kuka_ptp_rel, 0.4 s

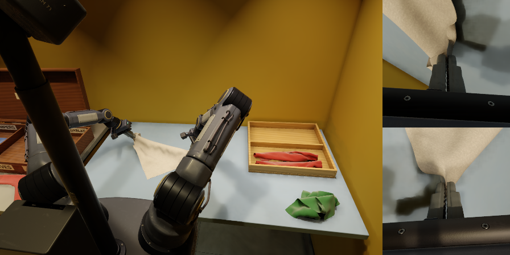R joints 16 61 19 82 -26 29 -115, 595 -130 834, 21 37 -90, 76 51 39, 2. L joints 35 73 45 63 -50 38 -164, 688 225 837, 40 -38 -83, -7 89 -45, 2. Torso joints 564. Base. Camera -360 -339 1634, 81 17 -56, 16 -98 -7

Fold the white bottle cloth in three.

R: PTP_REL {A1 1.23, A2 5.56, A3 0.93, A4 -7.68, A5 -0.04, A6 1.85, A7 -2.64}
R: GRIP(0.0)
L: PTP_REL {A1 -2.25, A2 5.36, A3 0.14, A4 -7.01, A5 -0.72, A6 -1.33, A7 -3.50}
L: GRIP(0.0)
